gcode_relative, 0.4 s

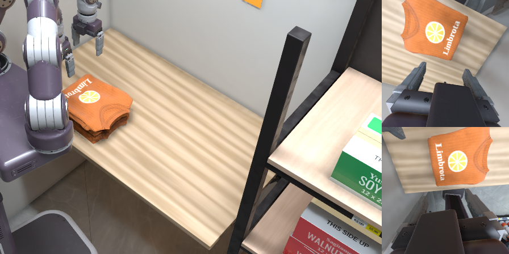R 290 164 253, 6 1 -100, 28 -96 0, 92. L 431 204 254, -6 -2 -100, -36 93 0, 92. Base. Camera -371 -1161 1519, 49 48 -73, 76 -64 9

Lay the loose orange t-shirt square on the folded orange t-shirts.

T1 G91 G1 X0.9 Y-1.1 Z2.3 A0.3 B0.0 C-0.2 S92.3
T2 G91 G1 X0.3 Y-1.3 Z2.0
